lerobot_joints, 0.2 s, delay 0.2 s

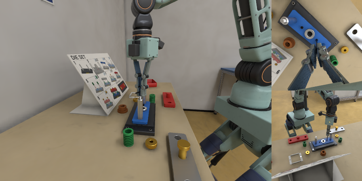R joints -1 19 4 95 -1 66 141, 513 34 130, 1 1 -100, -69 72 0, 4. Torso joints 253. Base. Camera 565 467 272, -7 -95 -30, -100 7 -1
{"j1.pos": -0.8, "j2.pos": 18.7, "j3.pos": 3.8, "j4.pos": 94.8, "j5.pos": -1.1, "j6.pos": 66.1, "j7.pos": 141.1, "grip.pos": 3, "t1.pos": 252.9, "forward.pos": 0.0, "left.pos": 0.0, "turn_left.pos": 0.0}

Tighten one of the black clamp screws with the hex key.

{"j1.pos": 1.2, "j2.pos": 18.8, "j3.pos": 6.4, "j4.pos": 93.9, "j5.pos": -1.9, "j6.pos": 67.4, "j7.pos": 124.1, "grip.pos": 0, "t1.pos": 252.9, "forward.pos": 0.1, "left.pos": 0.0, "turn_left.pos": 0.0}
